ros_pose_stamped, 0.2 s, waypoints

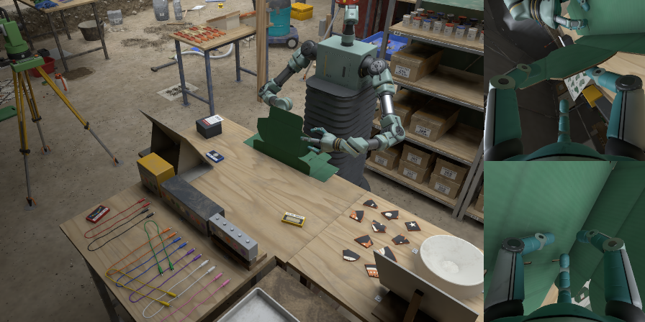R 494 -62 810, 60 37 -71, 77 -1 64, 41, tips 0 -26 144, 26 15 147, -26 15 147. L 537 159 976, 5 -97 -23, -1 23 -97, 79, tips 0 46 146, 42 -24 147, -42 -24 147. Base. Camera 1852 1063 2030, -55 -58 -60, -70 71 -4
right_pose: {position: {x: 0.4935, y: -0.0623, z: 0.8102}, orientation: {x: 0.609, y: 0.695, z: 0.365, w: 0.110}}
right_gripper: {position: 0.0412}
right_thumb: {thumb_x: 0.0000, thumb_y: -0.0259, thumb_z: 0.1444}
right_index: {index_x: 0.0260, index_y: 0.0151, index_z: 0.1468}
right_middle: {middle_x: -0.0258, middle_y: 0.0150, middle_z: 0.1468}
left_pose: {position: {x: 0.5373, y: 0.1589, z: 0.9758}, orientation: {x: -0.019, y: 0.783, z: -0.621, w: 0.019}}
left_gripper: {position: 0.0792}
left_thumb: {thumb_x: 0.0000, thumb_y: 0.0458, thumb_z: 0.1461}
left_index: {index_x: 0.0420, index_y: -0.0241, index_z: 0.1469}
left_middle: {middle_x: -0.0421, middle_y: -0.0244, middle_z: 0.1468}
base: {forward: 0.0000, left: 0.0000, turn_left: 0.000}

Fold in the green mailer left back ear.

right_pose: {position: {x: 0.4899, y: -0.0656, z: 0.7949}, orientation: {x: 0.610, y: 0.700, z: 0.356, w: 0.111}}
right_gripper: {position: 0.0676}
right_thumb: {thumb_x: 0.0000, thumb_y: -0.0643, thumb_z: 0.1484}
right_index: {index_x: 0.0262, index_y: 0.0154, index_z: 0.1469}
right_middle: {middle_x: -0.0261, middle_y: 0.0153, middle_z: 0.1469}
left_pose: {position: {x: 0.5036, y: 0.1560, z: 0.9655}, orientation: {x: 0.001, y: 0.793, z: -0.609, w: 0.001}}
left_thumb: {thumb_x: 0.0000, thumb_y: 0.0455, thumb_z: 0.1460}
left_index: {index_x: 0.0423, index_y: -0.0242, index_z: 0.1469}
left_middle: {middle_x: -0.0424, middle_y: -0.0240, middle_z: 0.1469}
base: {forward: 0.0000, left: 0.0001, turn_left: 0.000}
